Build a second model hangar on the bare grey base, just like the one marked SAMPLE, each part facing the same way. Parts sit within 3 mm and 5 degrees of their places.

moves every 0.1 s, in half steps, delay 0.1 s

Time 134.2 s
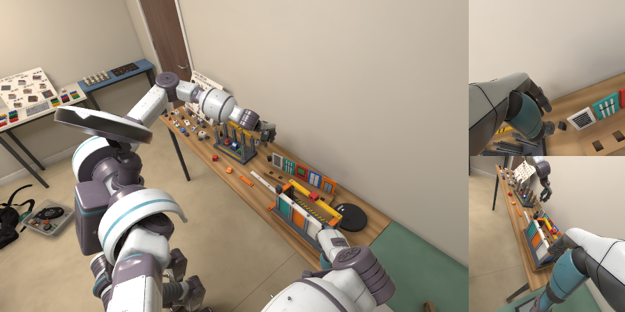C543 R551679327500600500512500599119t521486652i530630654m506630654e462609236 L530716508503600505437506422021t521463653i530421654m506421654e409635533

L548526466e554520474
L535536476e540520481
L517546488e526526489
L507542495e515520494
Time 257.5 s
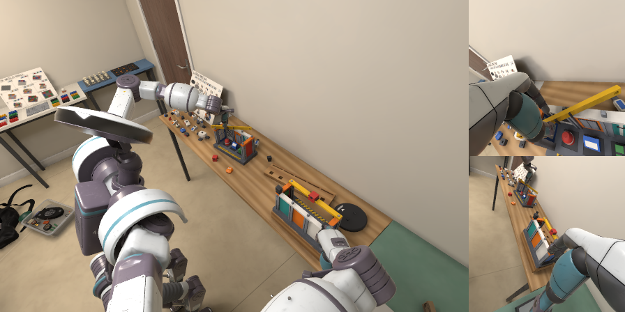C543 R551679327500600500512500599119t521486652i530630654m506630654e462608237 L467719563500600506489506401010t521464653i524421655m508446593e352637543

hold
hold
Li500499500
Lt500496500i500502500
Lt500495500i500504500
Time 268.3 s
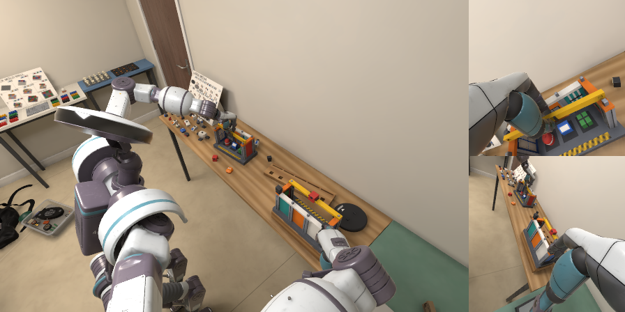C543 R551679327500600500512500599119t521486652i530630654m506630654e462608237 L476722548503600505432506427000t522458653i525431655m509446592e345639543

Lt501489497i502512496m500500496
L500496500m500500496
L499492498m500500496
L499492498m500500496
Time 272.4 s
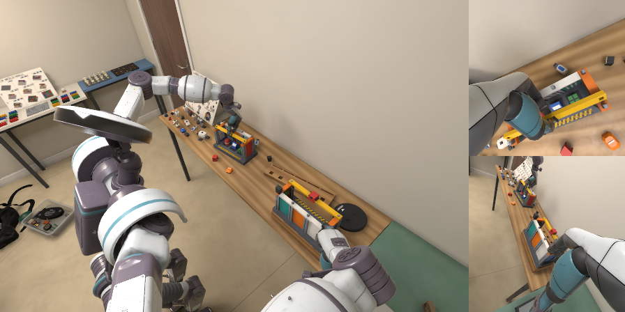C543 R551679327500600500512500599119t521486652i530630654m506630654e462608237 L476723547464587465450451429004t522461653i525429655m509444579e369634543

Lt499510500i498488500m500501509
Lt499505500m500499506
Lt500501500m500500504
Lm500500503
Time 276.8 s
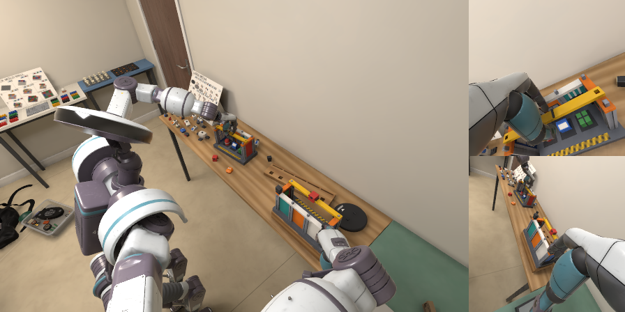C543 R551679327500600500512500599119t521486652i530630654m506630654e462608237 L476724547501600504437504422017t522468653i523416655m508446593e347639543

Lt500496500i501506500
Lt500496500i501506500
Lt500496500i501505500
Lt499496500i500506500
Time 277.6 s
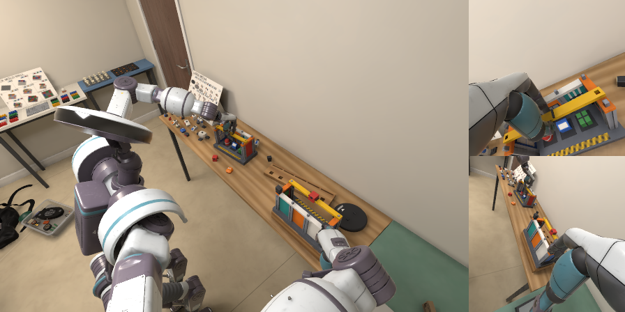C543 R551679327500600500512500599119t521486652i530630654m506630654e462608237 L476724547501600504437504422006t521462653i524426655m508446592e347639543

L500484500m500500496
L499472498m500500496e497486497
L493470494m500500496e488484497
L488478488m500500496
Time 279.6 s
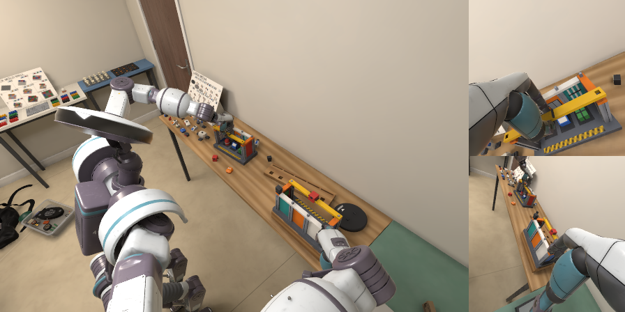C543 R551679327500600500512500599119t521486652i530630654m506630654e462609237 L471722543502600506438506422006t522461653i524426655m509444579e343639542

hold
hold
L500510500
L500518500e509502500
L500516500e509498500
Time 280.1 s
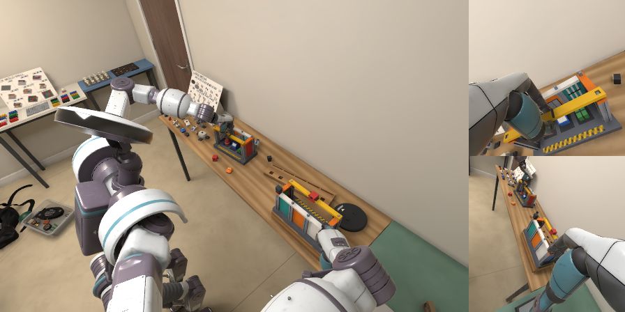C543 R551679327500600500512500599119t521486652i530630654m506630654e462608237 L471724543502600506438506422006t522461653i524426655m509444579e344639543

hold
L498502501
hold
Lt502492498i501508497
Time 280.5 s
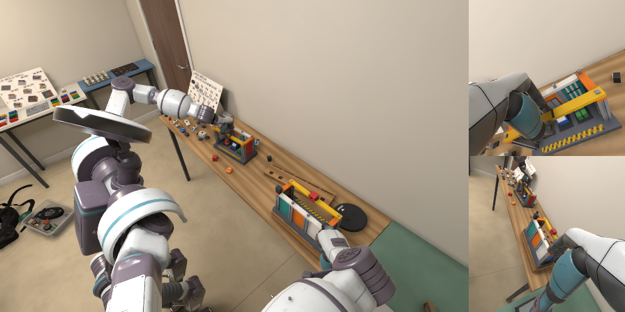C543 R551679327500600500512500599119t521486652i530630654m506630654e462608237 L471724543502600506438506422006t522461653i524426655m509444579e344639543

Lt500497499i500503499
Lt500501500i500499500
hold
Lt500501500i500499500
Lt500501500
Lt500503500i500497500
Lt500507500i499491500m500501503
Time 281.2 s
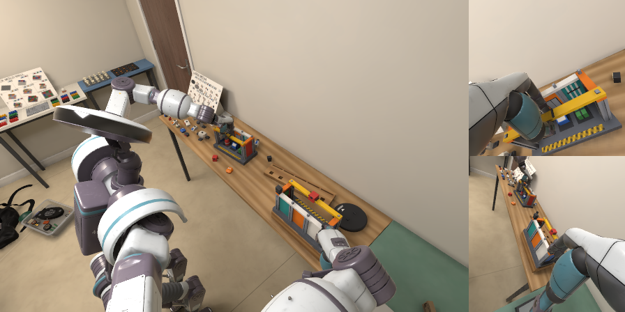C543 R551679327500600500512500599119t521486652i530630654m506630654e462608237 L471724543502600506438506422009t521463653i524424655m509444579e344639543

Lm500501504
Lm500501509
Lt500500501m500501509
Li499500500m500500508
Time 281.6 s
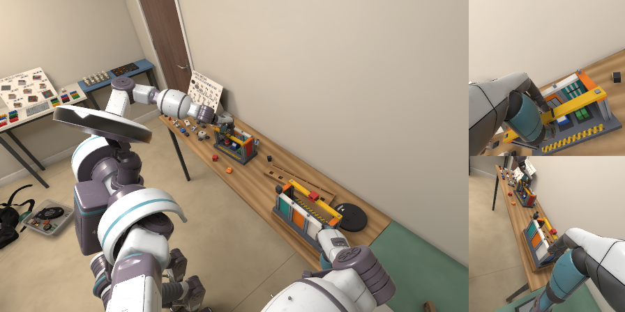C543 R551679327500600500512500599119t521486652i530630654m506630654e462608237 L471724543502600506438506422019t521470653i523415655m509446588e344639543

L500496500t500499500m500500504
L500474500m500500502
L498452505500502500500m500500501
L490448528500514500500
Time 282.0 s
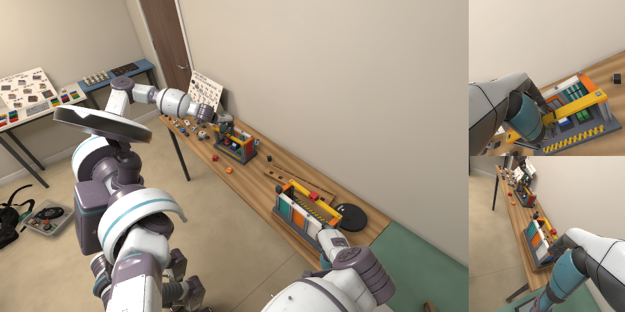C543 R551679327500600500512500599119t521486652i530630654m506630654e462608236 L471719544502600506438506422018t521469653i522415655m509446592e342638542

L481460552498526501500
L472478571498532501500m500500501e435506487
L469492579500534500500e442506486
L470498581500536500500
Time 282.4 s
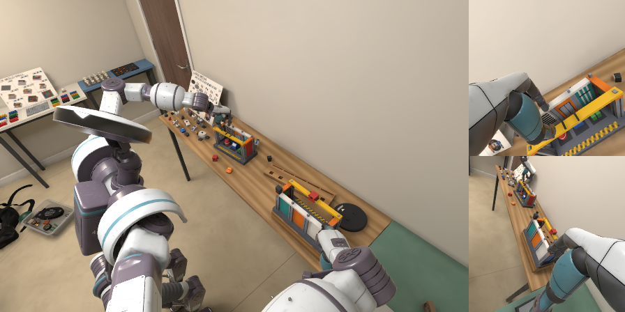C543 R551679327500600500512500599119t521486652i530630654m506630654e462608237 L466714557502600505422505437018t521469653i522415655m509446593e330638540

L472500580498536501500
L472500580497536499500
L470504581499534498500
L470512581500534500500e490510498
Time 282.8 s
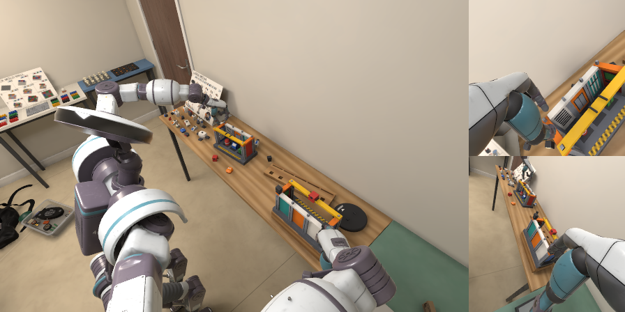C543 R551679327500600500512500599119t521486652i530630654m506630654e462608237 L461714572502600504410504457018t521469653i522415655m509446593e325641538

L471526578500534500500e503512503
L474546570500532500500e513516505
L477566558500526500500e520520506
L484576539500518500500
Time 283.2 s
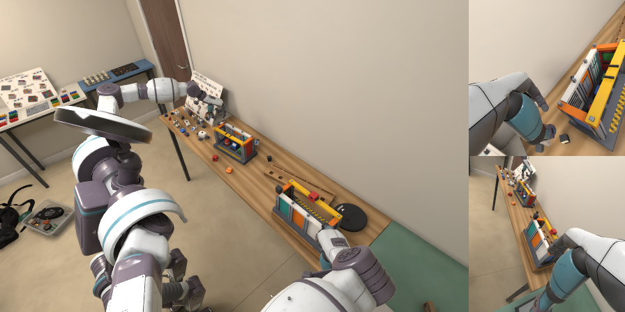C543 R551679327500600500512500599119t521486652i530630654m506630654e462608237 L454723589503600503402503482018t521469653i522415655m509446593e326645539

L490582522500510500500
L495584509
L497582503
L500572500e520518506
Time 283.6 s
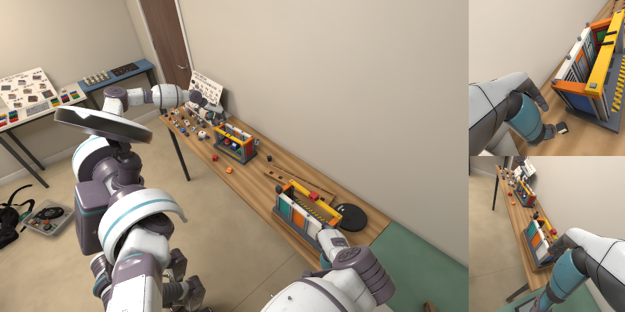C543 R551679327500600500512500599119t521486652i530630654m506630654e462608237 L453741592503600502401503487018t521469653i522415655m509446593e330651541

L500558500
L500532500
hold
hold
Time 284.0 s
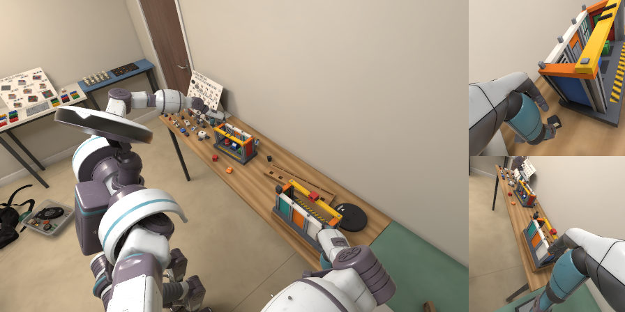C543 R551679327500600500512500599119t521486652i530630654m506630654e462608237 L453749592503600502401503487018t521469653i522415655m509446593e332653541

hold
L499514498500502500500
L502528499
L502536499
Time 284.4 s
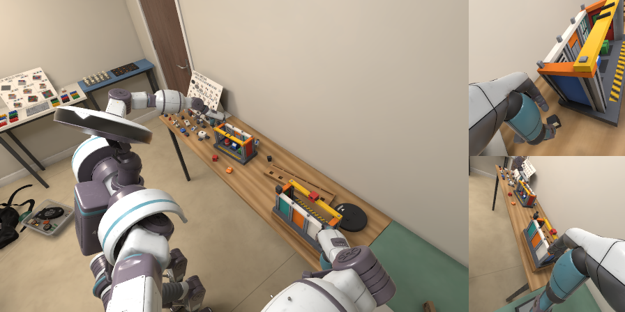C543 R551679327500600500512500599119t521486652i530630654m506630654e462608237 L453750591503600502401503487018t521469653i522415655m509446593e332653541

L500530500
L499518498
hold
hold
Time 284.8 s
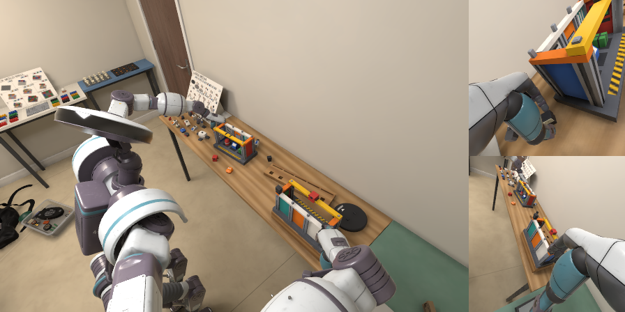C543 R551679327500600500512500599119t521486652i530630654m506630654e462608237 L453756592503600502401503488018t521469653i522415655m509446593e334656542

L500500500
Lt500499500i500503500
Lt500496500i501506500
Li501506500
Lt500496500i501506500
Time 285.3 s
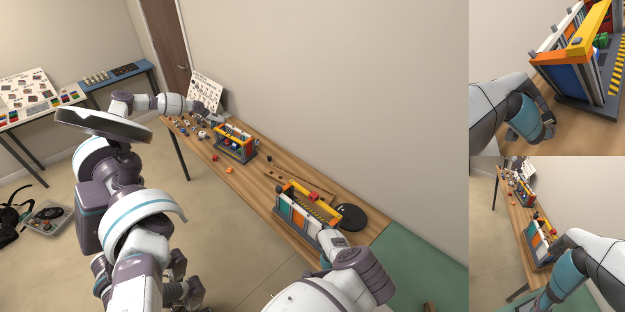C543 R551679327500600500512500599119t521486652i530630654m506630654e462608237 L453756592503600502401503488014t521466653i523419655m509446593e334656542

Lt500497500i501506500
Lt500497500i500506500
Lt500496500i500506500
Lt500499500i500502499
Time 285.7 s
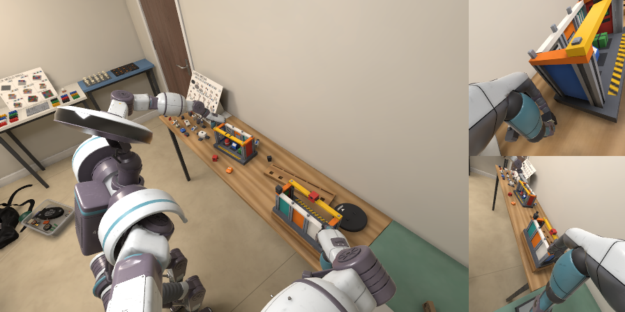C543 R551679327500600500512500599119t521486652i530630654m506630654e462608237 L453756591503600502401503488008t521463653i524425655m509446593e334656542

Lt500496499i501505498m500500499
Lt500493498i501508497m500501496
L500496500t501491497i502509497
L500474500m500500496
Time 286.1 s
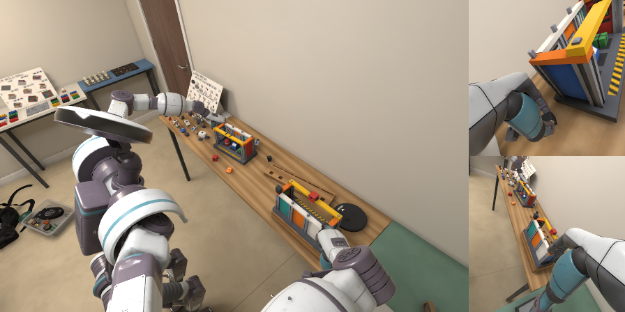C543 R551679327500600500512500599119t521486652i530630654m506630654e462608237 L453756591503600502401503488006t521463653i524426655m509446592e334656542

L500448500t501491498i501509498m500500496e488474497
L500428500m500500496
L502422499m500500496
L501422497500498500500
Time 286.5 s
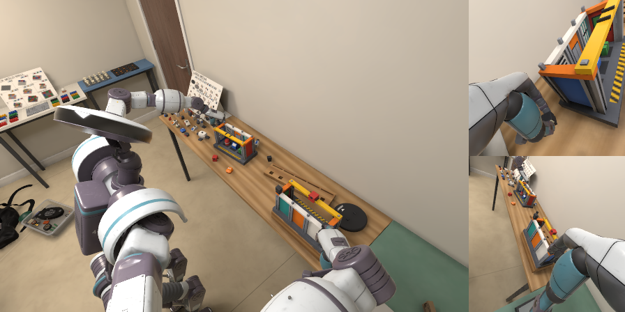C543 R551679327500600500512500599119t521486652i530630654m506630654e462608237 L453746592503600503401504487005t521462653i524427655m509447586e331652541

L503418497500494500500m500500496
L508414492498488501500e482466495
L511414486498480501500m500500497e486464493
L515422480501472502500m500499498e491466493
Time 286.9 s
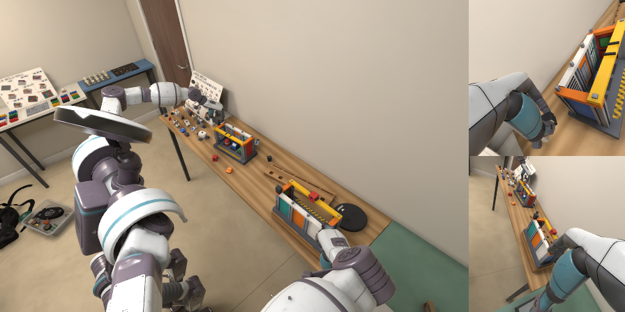C543 R551679327500600500512500599119t521486652i530630654m506630654e462608237 L454729591503600503402504483005t521462653i524427655m509446582e327647540

L518436477501464502500
L521458473500462500500m500498498
L522470475500462500500e503498501
L520478476500462500500
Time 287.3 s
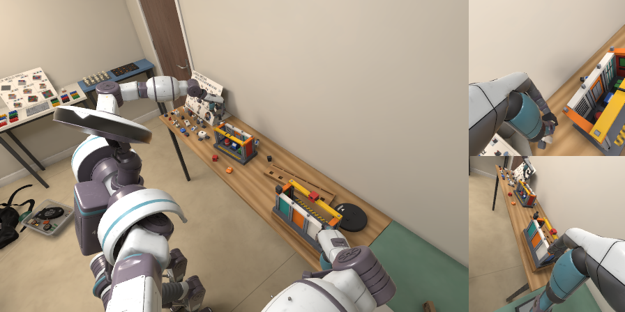C543 R551679327500600500512500599119t521486652i530630654m506630654e462608237 L458714585502600503410504456006t521462653i524427655m509444579e325641539

L518482477500462500500
L520482476500462500500
L520490476500464500500
L518508481501472502500
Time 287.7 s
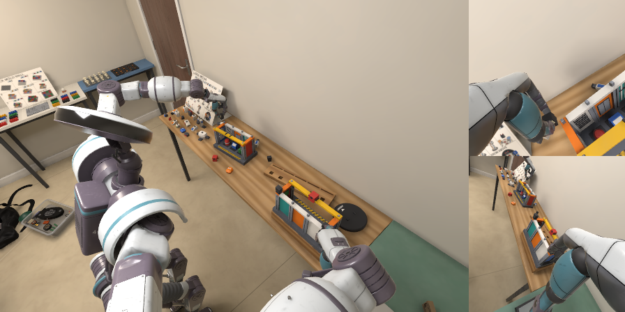C543 R551679327500600500512500599119t521486652i530630654m506630654e462608237 L462710581502600504426504432006t521462653i524427655m509444578e329639540

L511524486501480502500
L504522494
hold
L498500501500500500500
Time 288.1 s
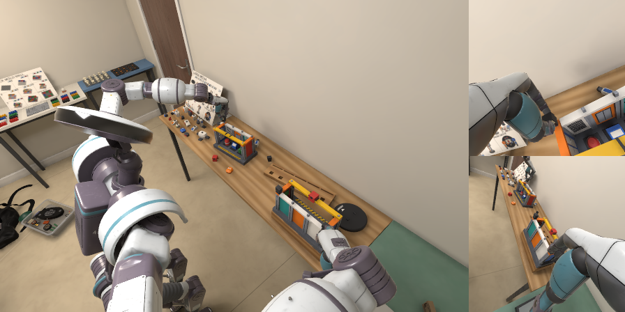C543 R551679327500600500512500599119t521486652i530630654m506630654e462608237 L464713578501600504435504424006t521462653i524427655m509444578e332639540

hold
hold
L503502501501498502500
L503504503502496504500
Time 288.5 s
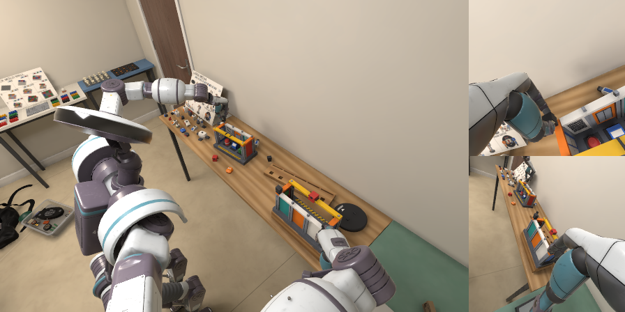C543 R551679327500600500512500599119t521486652i530630654m506630654e462608237 L464713578501600504435504424006t521462653i524427655m509444578e332639540

L502506504
L501508502501500502500e509490500
L500510500e504494500
L500508500
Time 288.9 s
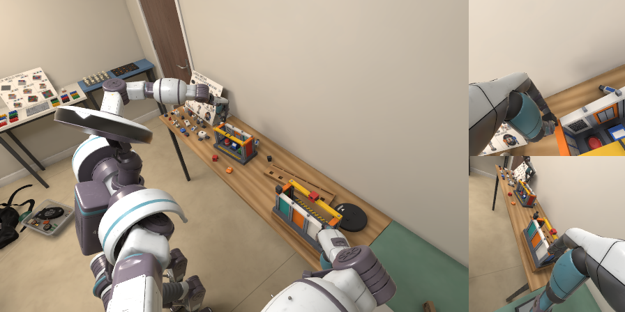C543 R551679327500600500512500599119t521486652i530630654m506630654e462608237 L464715579499600505436503423006t521462653i524427655m509444578e334638541

L498510501
hold
L500500500
hold
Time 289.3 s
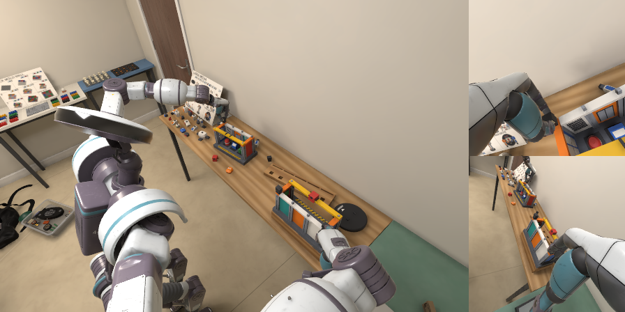C543 R551679327500600500512500599119t521486652i530630654m506630654e462608237 L464716579499600505436503423006t521462653i524427655m509444578e335639541

L500500500
L500510500
L500518500
L500514500
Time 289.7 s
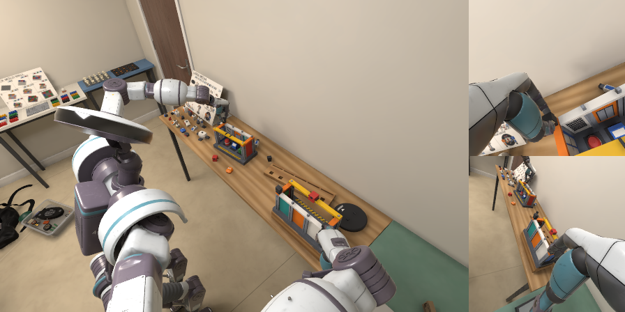C543 R551679327500600500512500599119t521486652i530630654m506630654e462608237 L464718579499600505436503423006t521462653i524427655m509444578e335639541

hold
hold
Lt501493499i501507498
Lt500498499i500502499
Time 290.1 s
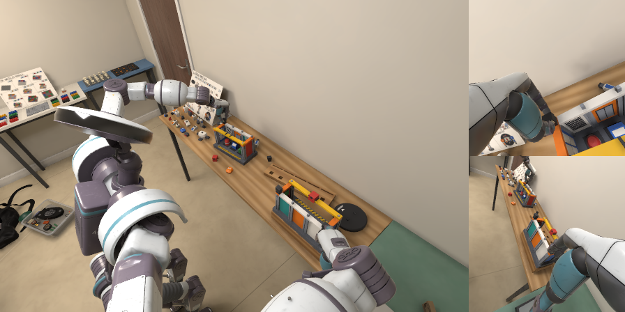C543 R551679327500600500512500599119t521486652i530630654m506630654e462608237 L464718579499600505436503423007t521462653i524427655m509444578e335639541

Lt500501500i500499500
hold
Li500499500
Lt500501500i500499500
Lt500503500i499497500
Lt501507500i499491500m500502503
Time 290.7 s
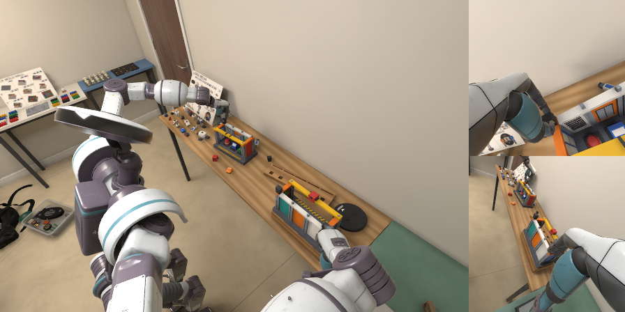C543 R551679327500600500512500599119t521486652i530630654m506630654e462608237 L464718579499600505436503423011t521465653i524424655m509444578e335640541

Lt501507500i499490500m500501505
Lt500504500m500501510
Lt499500500i500498500
Lt500498500m500499505
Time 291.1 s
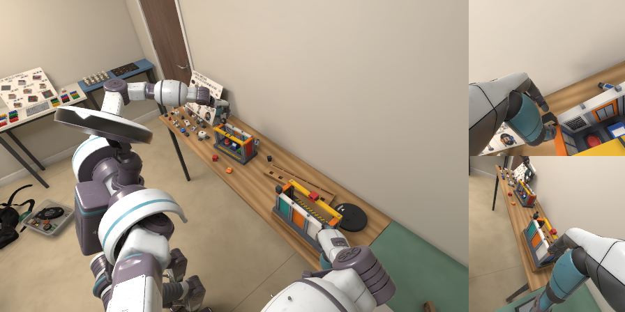C543 R551679327500600500512500599119t521486652i530630654m506630654e462608237 L464718579499600505436503423020t521471653i523415655m509446588e335640541

L502496499m500500503
L502474499m500500503
L498454494500504500500
L489456474500516500500m500500502
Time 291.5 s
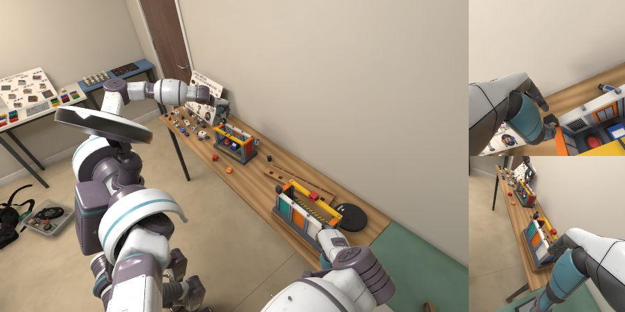C543 R551679327500600500512500599119t521486652i530630654m506630654e462608237 L464715579499600505436503423018t521469653i523415655m509446591e335639541

L482472453500528500500e460496489
L478492444500534500500
L477506442497536499500
L477516442497536499500
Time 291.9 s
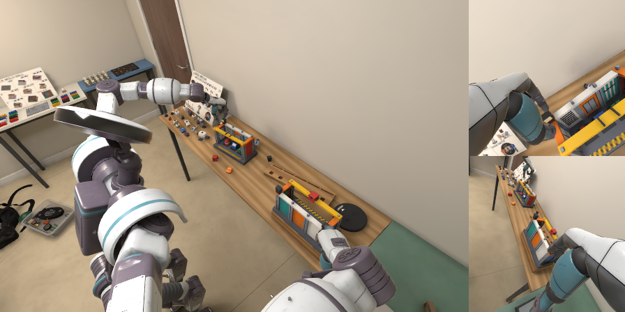C543 R551679327500600500512500599119t521486652i530630654m506630654e462608237 L460710569500600506422504438018t521469653i523415655m509446592e327639539

L479514442497536499500
L479512442497536499500
L477512442497536499500
L476514441496536502500
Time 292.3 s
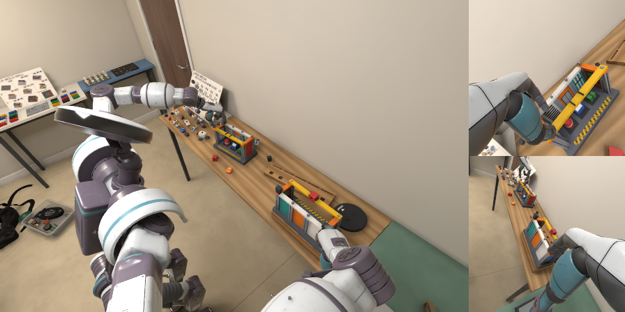C543 R551679327500600500512500599119t521486652i530630654m506630654e462608237 L455713555502600505407503464018t521469653i523415655m509446592e316644536

L478516440496538502500
L479522442497538499500e476510489
L478530444497536499500e477510488
L478542444497536499500e485514496
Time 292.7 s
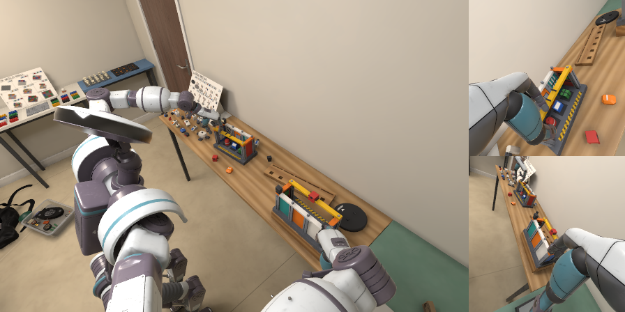C543 R551679327500600500512500599119t521486652i530630654m506630654e462608236 L450718542503600504401503490018t521469653i523415655m509446592e310646533

L478558444496536500500e490514498
L482570453496528500500
L487580466498522501500
L490588478498514501500
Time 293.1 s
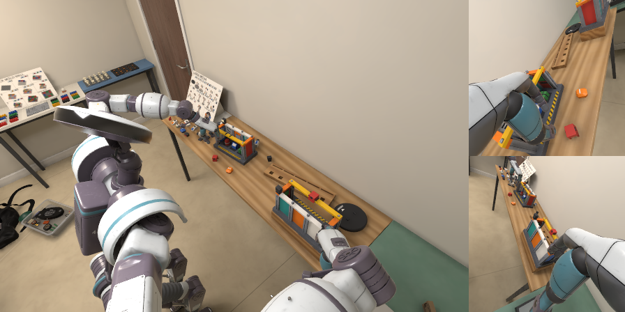C543 R551679327500600500512500599119t521486652i530630654m506630654e462608237 L447732532503600502401503512018t521469653i523415655m509446592e310649533

L496584491
L498574496500502500500
L499558498
L497534499
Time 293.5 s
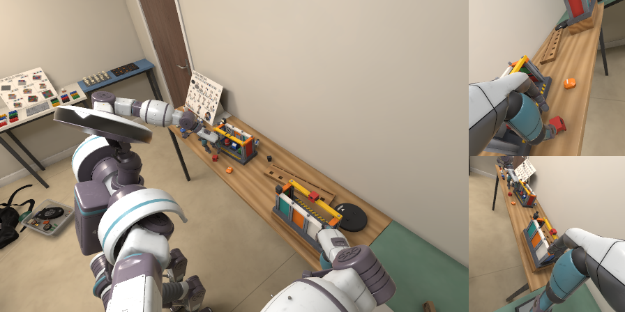C543 R551679327500600500512500599119t521486652i530630654m506630654e462608237 L446747531503600502401502515018t521469653i523415655m509446592e313652535

L498512501499500498500
L500500500
hold
hold
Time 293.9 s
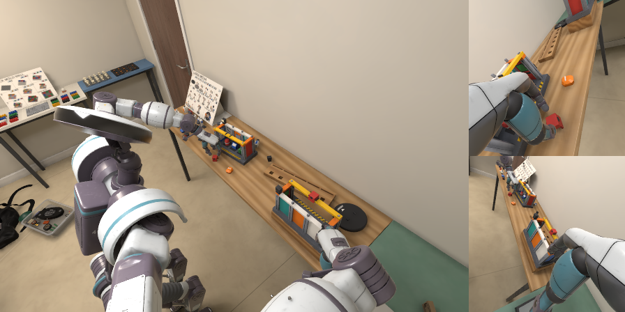C543 R551679327500600500512500599119t521486652i530630654m506630654e462608237 L446749531503600501401503515018t521469653i523415655m509446592e314653535

hold
Lt500503500i499497499
Lt500504500i499495499
Lt500504500
hold
L500508500
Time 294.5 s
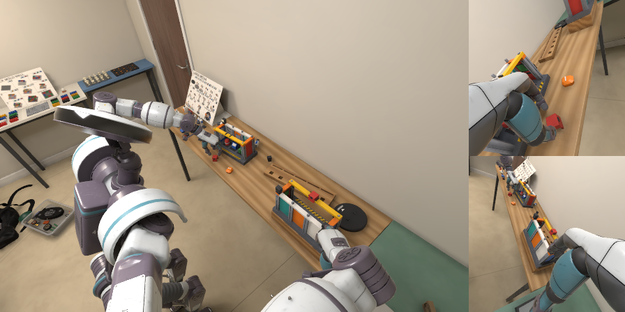C543 R551679327500600500512500599119t521486652i530630654m506630654e462608237 L446749531503600501401503515024t521473653i522411654m509446592e314653535

L500522500
L500534500501502502500
L501536502e511518504
L501526502e503522501
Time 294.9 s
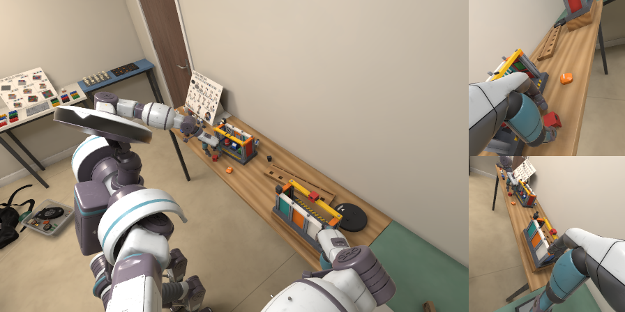C543 R551679327500600500512500599119t521486652i530630654m506630654e462608237 L446753531503600501401503516025t521474653i522410654m509446592e316653536

L498512501e500510500
L500502500
hold
hold
